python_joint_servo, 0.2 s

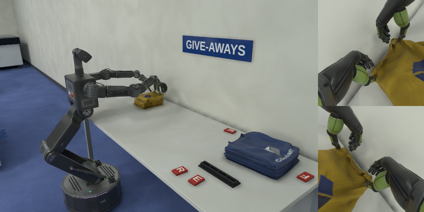R joints 81 12 -69 45 64 -45 5, 747 -64 118, 23 8 -97, 87 43 25, 27, tips 15 26 124, 21 68 125, 4 68 125, -13 69 122, -27 71 109. L joints 88 17 -90 49 79 -38 11, 739 76 114, 22 -9 -97, -88 42 -24, 28, tips 15 -25 125, 21 -68 125, 4 -68 125, -13 -69 122, -28 -71 109. Torso joints 345. Base. Camera -560 -2025 828, 51 79 -34, 83 -55 -3
right.servo_j([1.407, 0.213, -1.207, 0.785, 1.120, -0.791, 0.091])
right.gripper.move(0.027)
right.move_thumb(0.015, 0.026, 0.124)
right.move_index(0.021, 0.068, 0.125)
right.move_middle(0.004, 0.068, 0.125)
right.move_ring(-0.013, 0.069, 0.122)
right.move_little(-0.027, 0.071, 0.109)
left.servo_j([1.534, 0.289, -1.570, 0.854, 1.379, -0.664, 0.199])
left.gripper.move(0.028)
left.move_thumb(0.015, -0.025, 0.125)
left.move_index(0.021, -0.068, 0.125)
left.move_middle(0.004, -0.068, 0.125)
left.move_ring(-0.013, -0.069, 0.122)
left.move_little(-0.028, -0.071, 0.109)
torso.move(0.345)
base.move(0.000, 0.000, 0.000)

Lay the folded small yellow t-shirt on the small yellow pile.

right.servo_j([1.397, 0.222, -1.208, 0.802, 1.077, -0.737, 0.133])
right.gripper.move(0.030)
right.move_thumb(0.015, 0.024, 0.124)
right.move_middle(0.004, 0.069, 0.125)
right.move_little(-0.028, 0.072, 0.109)
left.servo_j([1.524, 0.300, -1.572, 0.868, 1.334, -0.601, 0.239])
left.gripper.move(0.029)
left.move_middle(0.004, -0.069, 0.125)
left.move_ring(-0.013, -0.070, 0.122)
left.move_little(-0.028, -0.072, 0.109)
